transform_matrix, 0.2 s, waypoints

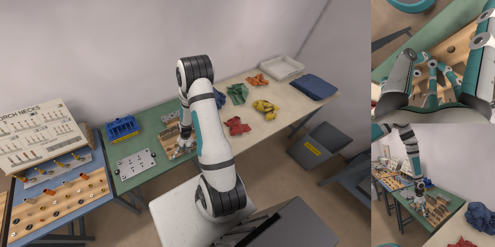R 448 -88 829, 0 0 -100, 100 1 0, 20, tips 0 -22 146, 111 -36 131, 10 13 147, -10 13 147, -113 -37 129. Base. Camera 9 150 1733, 54 -30 -79, -48 -88 0
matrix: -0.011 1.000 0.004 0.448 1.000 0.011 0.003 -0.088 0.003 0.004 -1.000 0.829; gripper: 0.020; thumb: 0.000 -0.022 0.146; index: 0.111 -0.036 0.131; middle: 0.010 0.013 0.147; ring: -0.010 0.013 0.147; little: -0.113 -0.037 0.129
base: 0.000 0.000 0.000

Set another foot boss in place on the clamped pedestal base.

matrix: -0.009 1.000 0.000 0.447 1.000 0.009 0.002 -0.088 0.002 0.000 -1.000 0.828; gripper: 0.005; thumb: 0.000 -0.017 0.144; index: 0.110 -0.036 0.131; middle: 0.007 0.009 0.144; ring: -0.007 0.010 0.144; little: -0.110 -0.036 0.132
